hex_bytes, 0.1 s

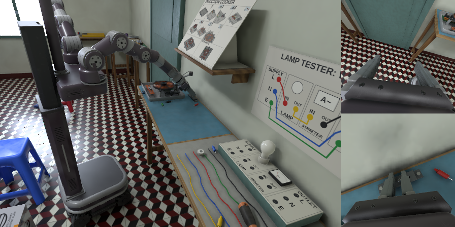R 188 569 1325, 71 70 7, 10 1 -100, 20. L -652 462 1638, 68 66 33, 42 2 -91, 94. Base. Camera 603, 2 49 87, 100 -5 0

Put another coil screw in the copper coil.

800800800800800800FFF800800800800800800000800800800
